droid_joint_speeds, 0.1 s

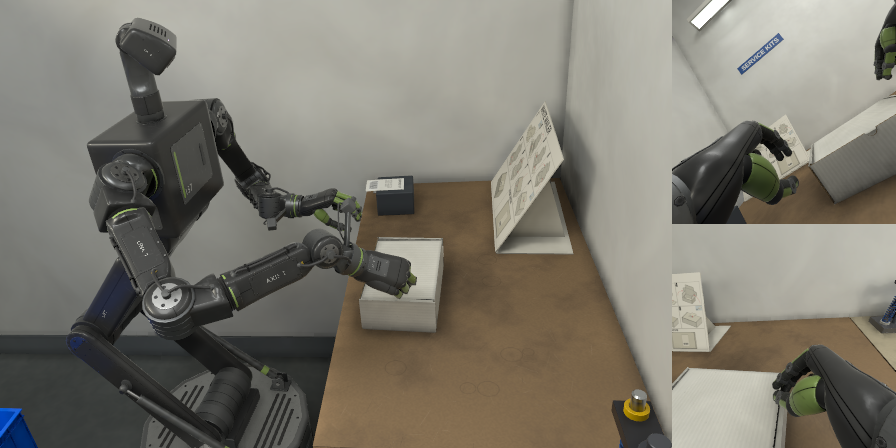R joints 56 45 -58 93 57 -46 67, 603 -144 144, 10 63 -77, 99 -17 -1, 0, tips 15 38 125, 24 51 126, 6 51 126, -10 40 66, -21 39 59. L joints 2 34 -49 131 -57 -63 75, 435 131 124, 78 2 -62, -62 -3 -78, 29, tips 15 -24 124, 23 -67 126, 6 -69 125, -10 -41 66, -22 -39 60. Torso joints 384. Base. Camera 799 -1210 884, -25 84 -48, 97 23 -11

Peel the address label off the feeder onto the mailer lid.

[-0.01, 0.02, 0.01, 0.02, 0.01, 0.00, 0.00, 1.00, 0.000, -0.013, -0.001, 0.000, 0.000, 0.000, 0.000, 0.000, 0.000, 0.000, 0.000, 0.000, 0.000, 0.000, 0.000, -0.01, 0.00, 0.00, 0.01, -0.01, 0.00, 0.00, 0.81, 0.001, -0.094, -0.020, 0.000, 0.040, -0.010, 0.000, 0.035, -0.020, 0.000, 0.000, 0.000, -0.002, -0.010, -0.021, 0.000, 0.000, 0.000, 0.00]
